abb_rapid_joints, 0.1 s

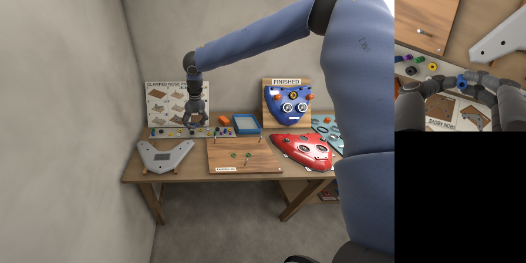R joints 120 24 -126 101 -62 21 65, 789 -116 99, 2 0 -100, -15 99 0, 7, tips 0 -17 159, 15 15 160, -15 12 160. Torso joints 624. Base. Camera 142 -19 600, 76 -13 -64, -17 -99 0
MoveAbsJ [119.9,24.2,-126.0,101.5,-62.1,21.0,65.5], vmax, fine, tool0;
g_MoveTo 7.4;
Set_thumb [0.0,-16.5,158.5];
Set_index [15.2,14.9,160.4];
Set_middle [-15.2,11.8,159.7];
Set_torso [623.6];
Set_base [0.0,0.0,0.0];

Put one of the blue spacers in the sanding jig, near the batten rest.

MoveAbsJ [122.6,28.5,-126.8,106.2,-63.2,21.1,65.0], vmax, fine, tool0;
g_MoveTo 0.0;
Set_thumb [0.0,-13.8,157.6];
Set_index [15.2,11.6,158.5];
Set_middle [-15.2,10.5,159.2];
Set_base [-0.2,0.0,0.0];
